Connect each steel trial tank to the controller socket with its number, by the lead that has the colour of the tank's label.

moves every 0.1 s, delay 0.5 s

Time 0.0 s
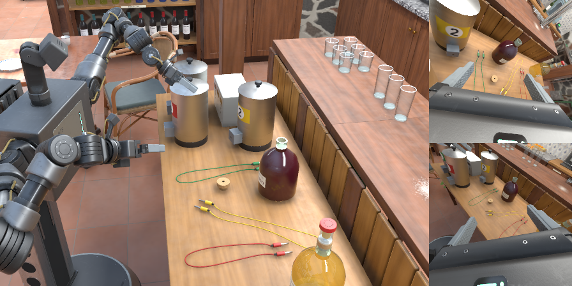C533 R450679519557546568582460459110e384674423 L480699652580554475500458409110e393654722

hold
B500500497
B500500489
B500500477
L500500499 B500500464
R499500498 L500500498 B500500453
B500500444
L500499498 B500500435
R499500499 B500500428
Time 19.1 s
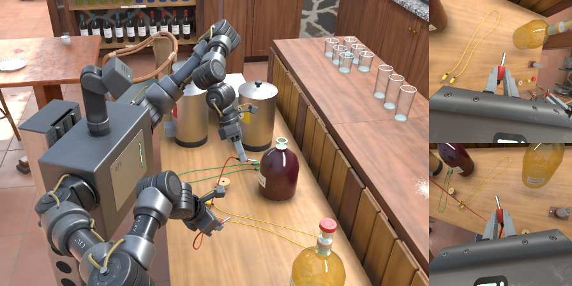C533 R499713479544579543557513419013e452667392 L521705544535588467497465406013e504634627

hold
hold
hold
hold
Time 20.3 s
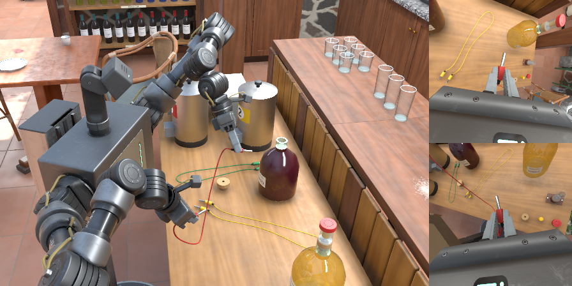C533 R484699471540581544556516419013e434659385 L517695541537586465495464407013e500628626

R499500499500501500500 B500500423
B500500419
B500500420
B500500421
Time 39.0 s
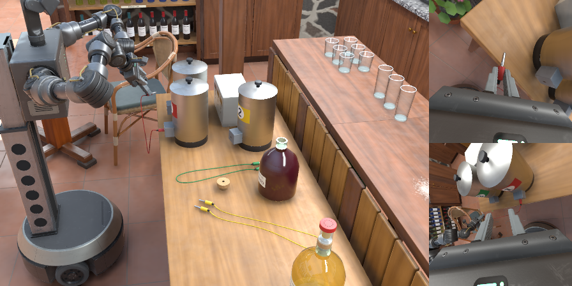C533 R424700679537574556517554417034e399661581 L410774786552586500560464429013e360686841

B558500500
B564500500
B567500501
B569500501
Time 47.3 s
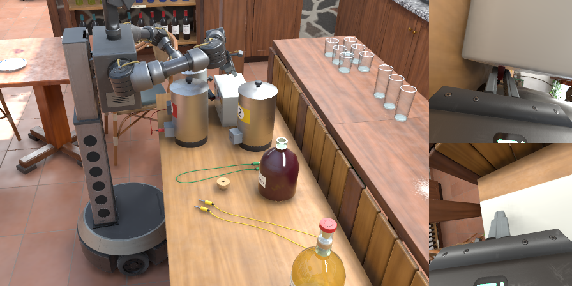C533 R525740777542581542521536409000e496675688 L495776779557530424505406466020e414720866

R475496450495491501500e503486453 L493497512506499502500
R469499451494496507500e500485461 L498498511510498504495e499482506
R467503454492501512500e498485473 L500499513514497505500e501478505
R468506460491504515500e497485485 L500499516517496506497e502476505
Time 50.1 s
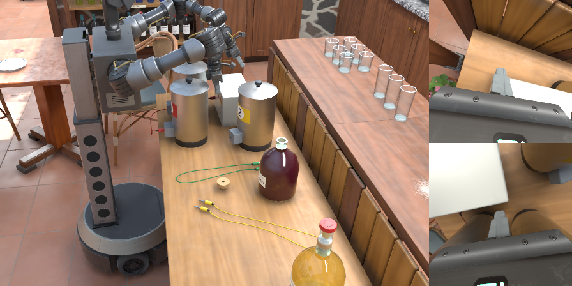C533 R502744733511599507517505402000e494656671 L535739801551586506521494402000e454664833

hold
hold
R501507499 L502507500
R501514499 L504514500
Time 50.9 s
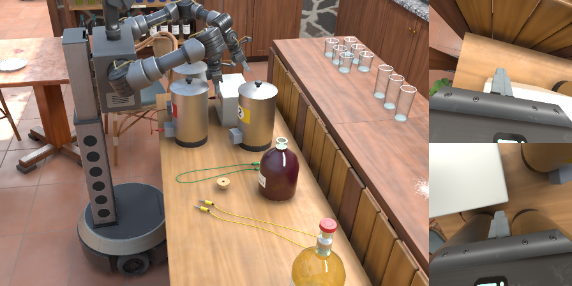C533 R502744733511599507517505402000e494656671 L542742793549587508517500401000e461666823

R505505501 L492504499
R506501501 L492501499
R508500500500499500500 L493500500500499500500
R510500500500497500500 L495500503500497500500
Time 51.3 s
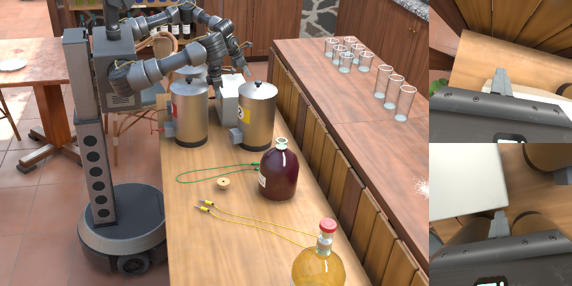C533 R502752733511599507517505402000e496661672 L543750793549587509518500402000e462671822

R516499499500494499500 L497500505500494500500
R522499499500492499500 L497501508500491500500
R526500499501491498500 L498502509500490500500
R526500500501491498500 L499503509500491501500
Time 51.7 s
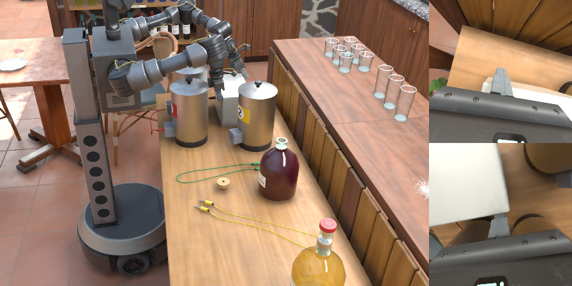C533 R504754734511599507517505402000e497663672 L541752793549586509518500402000e462672824

R527500501501491498500 L499503509500491501500e501497496
R528500503501491497500 L498502509500490500500e501496496
R529500504501491497500 L497501509500490500500
R528500505501490497500 L497502509500490501500
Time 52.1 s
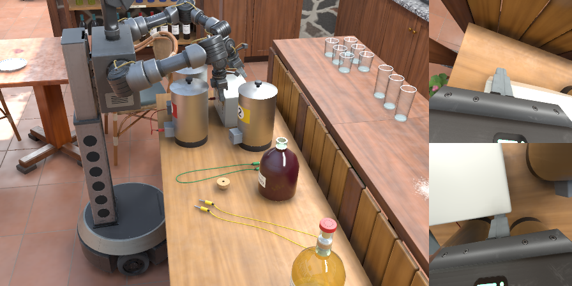C533 R507754733508599507526505404000e497663671 L538751795549586513527500404000e462672824

R528500506502491497500 L498503509500490501500
R527500507502491496500 L498503509500491500500
R527500508502491497500 L497503509500491500500
R526500509502490497500 L496503509500490501500
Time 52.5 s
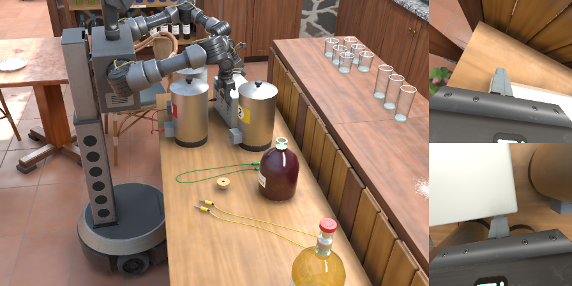C533 R514754732507599508539505408000e497664671 L537751798547586520539500408000e462671823

R523500510502492497500 L497503508500492501500
R519501509502495497500 L499503505500495500500
R514501507 L500503503500497500500
R510501506502499497500 L501503502
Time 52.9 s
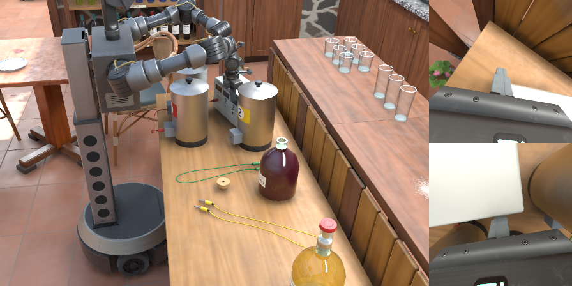C533 R520754733506599509549505413000e497664672 L535751801544586525549500413000e463671822

R508501506
hold
hold
hold
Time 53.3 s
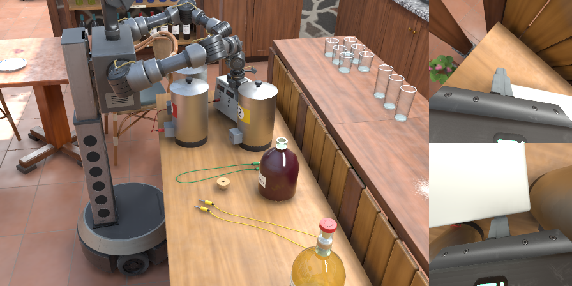C533 R526754734504599510558506419000e497665675 L533751803541586530559500419000e463672821

hold
L502503504
R506500509 L502503506
L503504504
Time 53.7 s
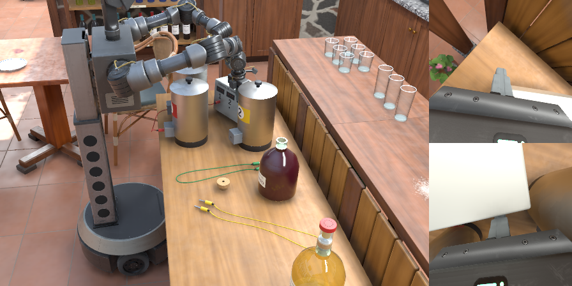C533 R527754733505599509559505419000e497665675 L533752803541586530560500420000e463672821

R507500507 L503503502
hold
hold
hold
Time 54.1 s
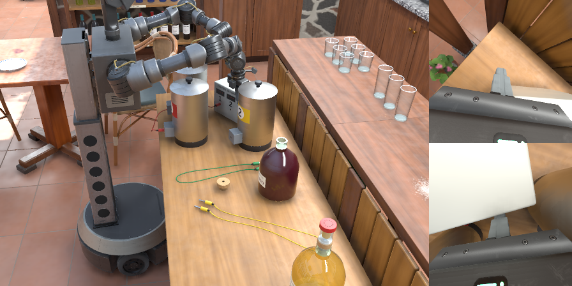C533 R527754734505599509559505419000e497665676 L533752804541586530560500420000e463672821

hold
R501499504
R499499499
R497495497
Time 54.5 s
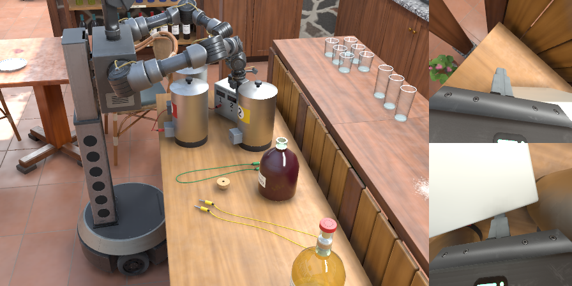C533 R528754734505599510559505419000e497665675 L534752804541586530560500420000e463672821

R496489496501500499511
R496481496
R496476495500500499514 L500499499
R492475493501501498500 L500500499
R485477488502503495504e495479475
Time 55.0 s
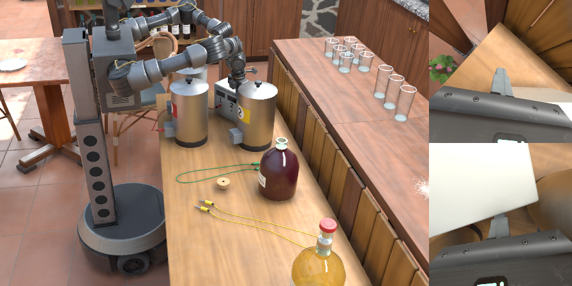C533 R527754734506599511559505419000e497665674 L534753805541586530560500420000e463672821

R477475479504504492500e493476461 L499500500
R473470469505504490505
R474470460505504490500
R479476454505504492505
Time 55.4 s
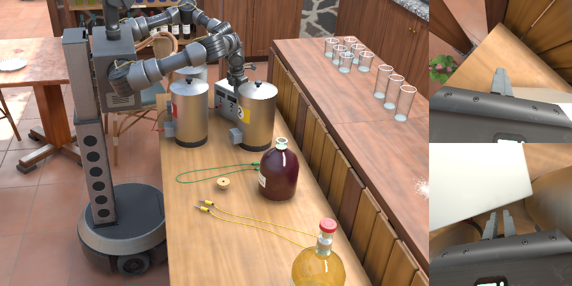C533 R526749732507599511559505419014e496660670 L534753805541586530560500420000e463672821

R486483448504504493500
R492489444502503494505
R499497442501503495500e482501443
R504505443500503496500 L500499500
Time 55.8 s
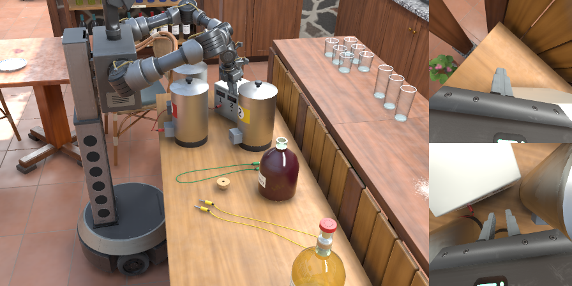C533 R520739726516598515556503417023e493651656 L534753805541586530560500420000e463672821

R509514445499503497500
R514522449499503497500
R519530453498503498500
R522535456497503499500e495528472
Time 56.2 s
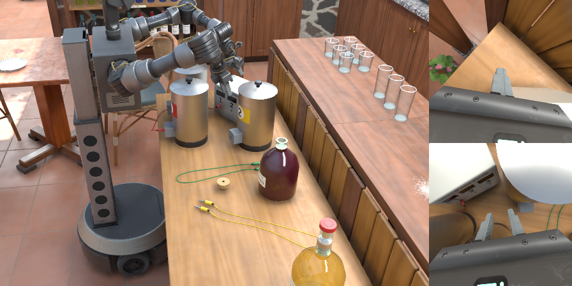C533 R512730707529594520552502415033e488647633 L534753805541586530560500420000e463672821

R524538461497503500500
R525539464497503501500
R527541467497504503500
R528541470498504504500
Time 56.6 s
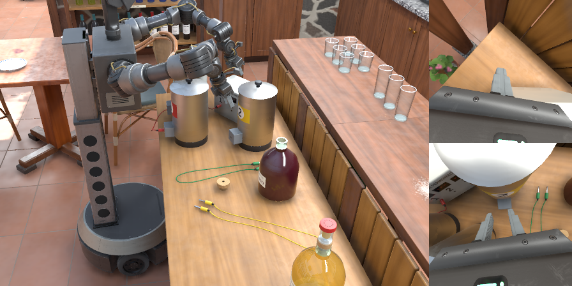C533 R514733685535592519549500413033e482653612 L534752805541586530560500420000e463672821

R529540474499503505500
R528539476500503506500e508519505
R525534480500503505500e509519507
R519527484500502505500e508521506
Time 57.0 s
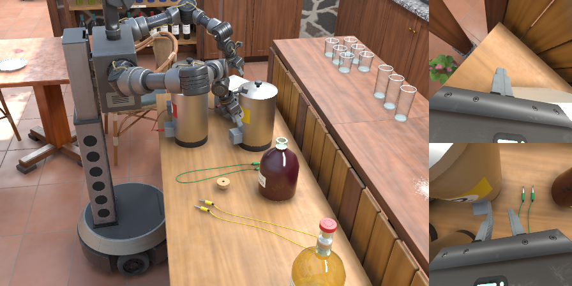C533 R525749667536592514545496411033e481665603 L534752805541586530560500420000e463672821

R512518489500501503500e505518503
R507512493500501502500
R504505497
hold
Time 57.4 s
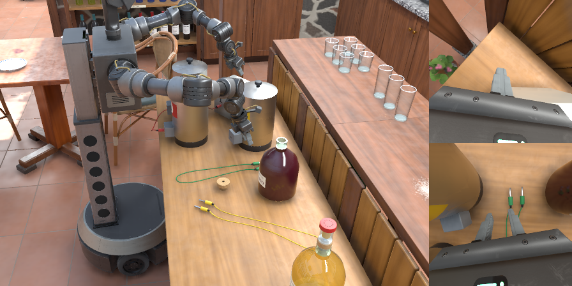C533 R535763656530595511541497409033e483675602 L534752805541586530560500420000e463672821

hold
hold
hold
R501510502500504500500
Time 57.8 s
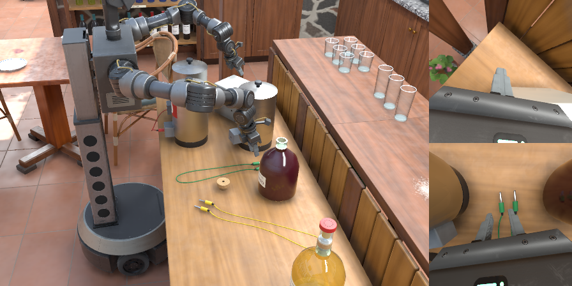C533 R542774650524596510539500408033e485681604 L534753805541586530560500420000e463672821

R503521503500509500500
R504530503500511501500
R504530502501509500500
R502525501500505500500
R500517500
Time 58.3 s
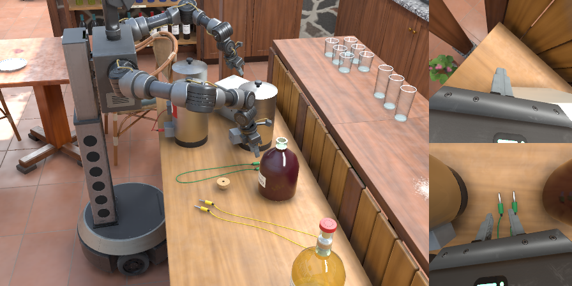C533 R542775650524596510538500408033e486682604 L534752805541586530560500420000e463672821

R499509500
R499505500
hold
hold
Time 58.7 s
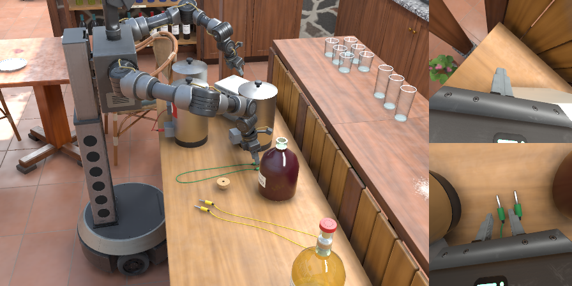C533 R544786651525597507526500403033e489688608 L534753805541586530560500420000e463672821

R500501500500500500467
hold
hold
hold
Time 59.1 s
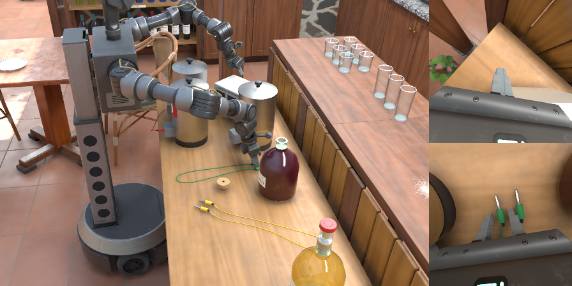C533 R544790651525597506525500403033e489691609 L534752805541586530560500420000e463672821

hold
hold
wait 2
R495493502500499499500
R489484505500497498500
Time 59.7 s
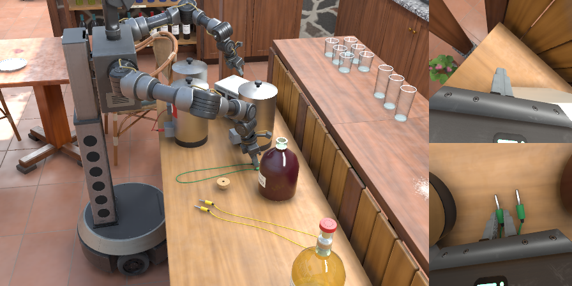C533 R544790651525597506526500403014e489691609 L534752805541586530560500420000e463672821

R480470510500494497500
R472460513500492497500
R467454515501491497500e486474483
R466454515501491497500e486474485
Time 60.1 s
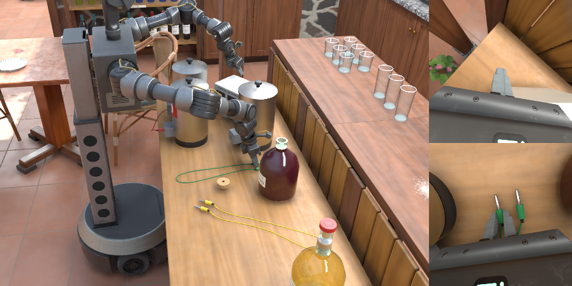C533 R544790651525597506526500403013e489691609 L534753805541586530560500420000e463672821

R466455516501491498500e486475486
R467455516501491498500e487477489
R468455518502490498500e489476495
R470455521502490498500e491475498
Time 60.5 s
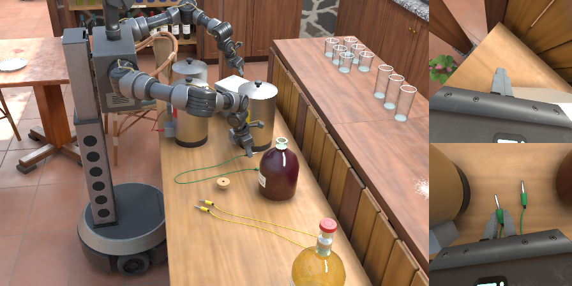C533 R535777655529595509533499406013e486685604 L534752805541586530560500420000e463672821

R472455526502490499500e494472502
R475455529502490500500
R478456534502490500500
R482458538501491500500
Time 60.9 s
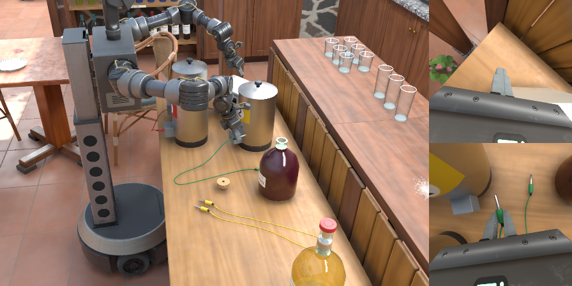C533 R523762660531594513543499410013e480675598 L534753805541586530560500420000e463672821

R488463543500491500500
R494469547499492501500e512468540 L501500500499501500500
R501477552498493500500 L504497495497503499500
R507486554497494500500 L509492489495506497500
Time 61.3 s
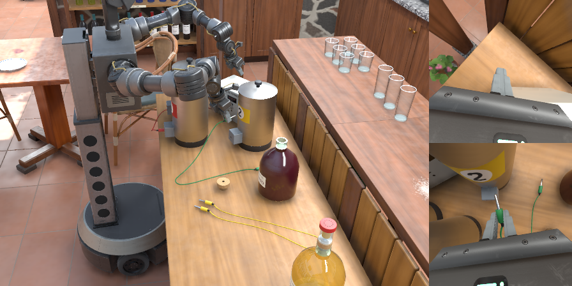C533 R511741671531593521557500418013e477665598 L534752805541586530560500420000e463672821

R512499554496496499500 L514484479492509495500
R515510552495497499500 L517477470490512494500
R515523547495498498500 L518471461490514494500
R515533540494499498500e517512559 L516469456491514495500
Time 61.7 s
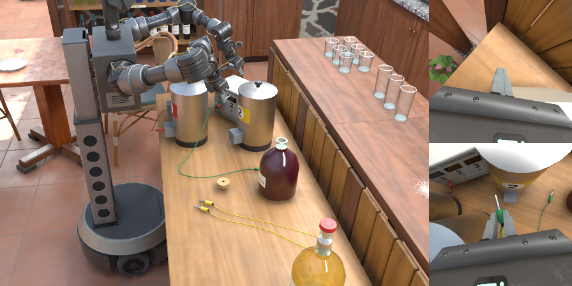C533 R507727688528593524566500425013e480653610 L534752804541586529559499419000e463672821

R514544528493500498500e516519552 L514471452493514497500
R513550519493500499500e514525546 L512476449494514499500
R512555510493500498500 L509485445495514500500
R512557504493501497500 L505496444496514501500
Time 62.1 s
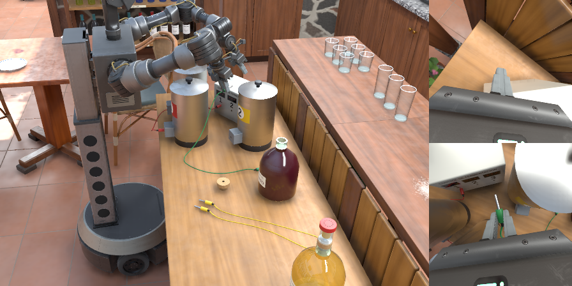C533 R511728710527594520570495429013e488647634 L540745795550586513547486413000e461670824

R511556499494501497500 L501505450497512501500
R510552497495501497500 L499510460497509501500e508505480
R508543496496500496500 L499510474498505501500
R507534496497500496500 L499507483499503501500
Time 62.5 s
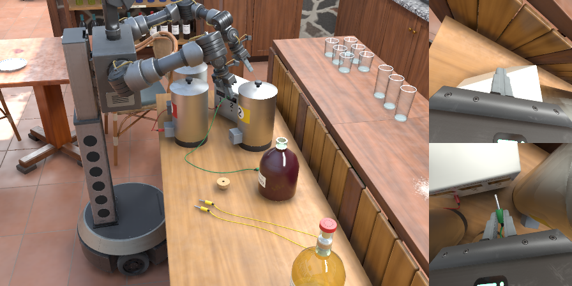C533 R517745721529595511570487430013e495654656 L545735776553584495529477407000e462667820

R505523497
R503514498499501498500
R501507499
R500502500500500499500
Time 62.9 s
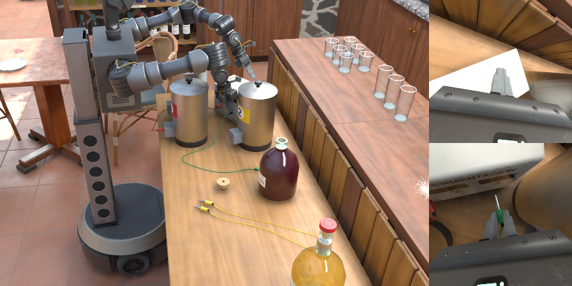C533 R521767721532595502569478431013e499668666 L546737757550585484515473405000e466668810

hold
hold
L500500499
R501500501
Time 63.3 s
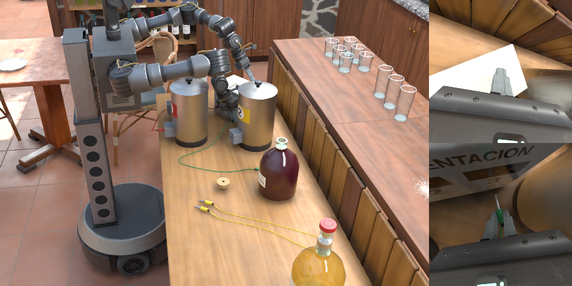C533 R523775720535594500568475431013e500676670 L546738755549585483514473405000e467669808

R502501503
R504501505
R504501505500499500500
R505501505
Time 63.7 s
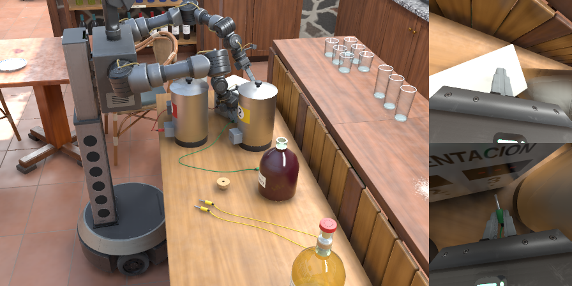C533 R523776720536593500568474431013e500677670 L546738755550585483514473405000e467669808

R505501505
R506500506
R506499506
R504499505
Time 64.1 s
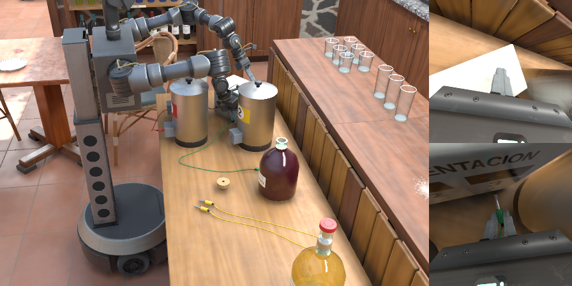C533 R524776721536593500568474431013e500677671 L546738755550585483514473405000e467669808

hold
hold
hold
R502500502 L499511500
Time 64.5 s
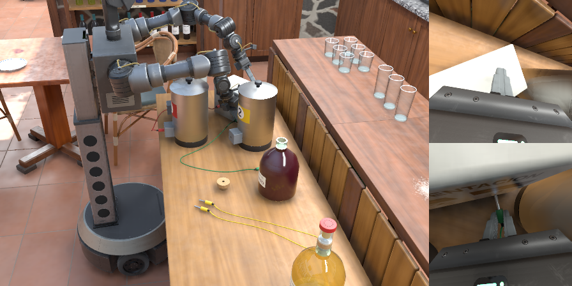C533 R526776724536593501568474432013e500678672 L546738755550585483514473405000e467669808

R504500504 L499521500
R506500505 L500524501
R506500506 L501518501
R508499508500500500500 L499514500
R510500509 L498511498
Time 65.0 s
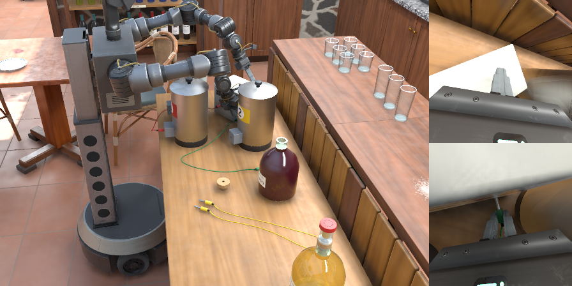C533 R527776725536593501568474432013e500678673 L546738755550585483514473405000e467669808

R512500511 L498512497
R514500514 L497512496
R513500513
L497511496
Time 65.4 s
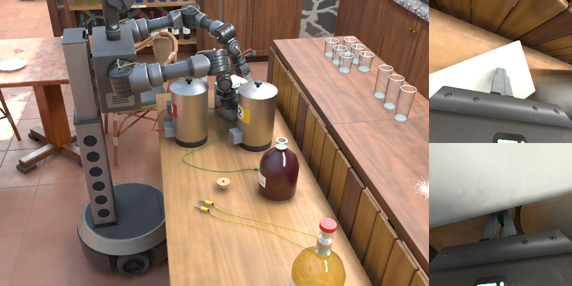C533 R529776726536593500568474432013e500679675 L546746755550585483514473405000e468674808

R504500503 L498507497
R499500498 L499500498
R498500497 L500489499
L500479500
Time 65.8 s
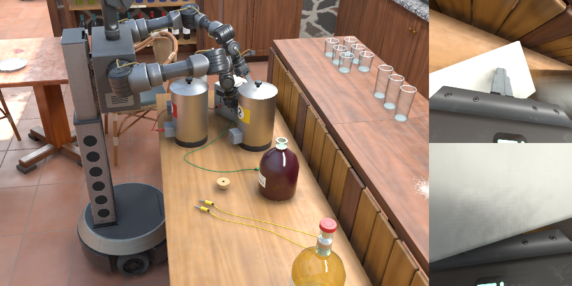C533 R531776729534594499568474432014e499680678 L546746755552584484514473405000e468675809

L500480500
L499491500
hold
hold
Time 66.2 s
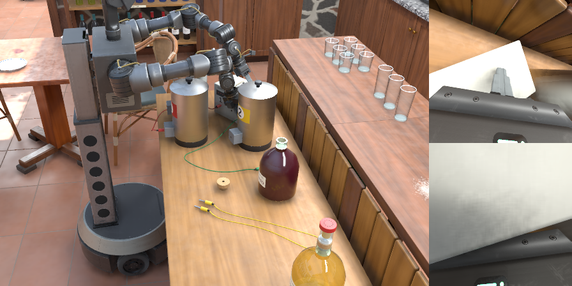C533 R531776729536593500568474432013e499680678 L546746755550585483514473405000e468674808

hold
hold
hold
L498499498
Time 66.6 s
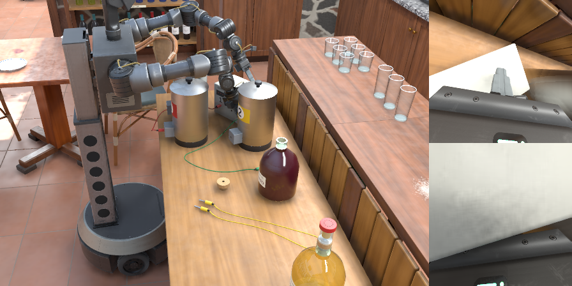C533 R531776729536593500568474432013e499680677 L546740755550585483514473405000e467671808

L497498496
L497497496
hold
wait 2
L499500499500500500534
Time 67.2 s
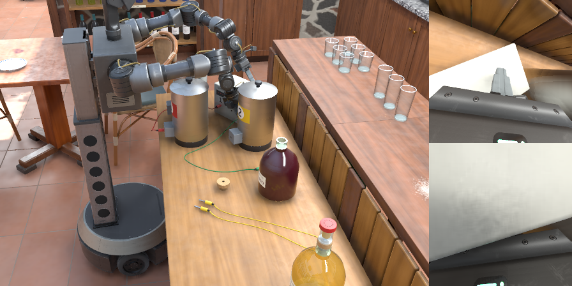C533 R531776729536593501568474432013e499679677 L546740755549585483514473405000e467671808

hold
hold
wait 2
L500499500
L500496500
